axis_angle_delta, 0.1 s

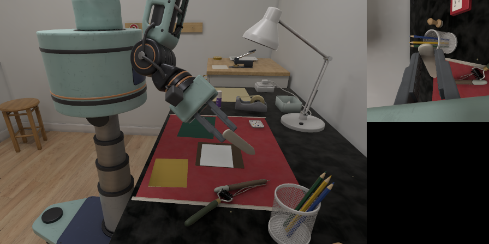R 459 -432 210, 72 -43 -55, -67 -22 -71, 18. Camera 412 -828 418, -11 91 -41, 99 11 -1

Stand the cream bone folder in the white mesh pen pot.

position: 2.3 -0.9 1.7; rotation: -0.73 0.11 0.67 12.7; gripper: 0.0
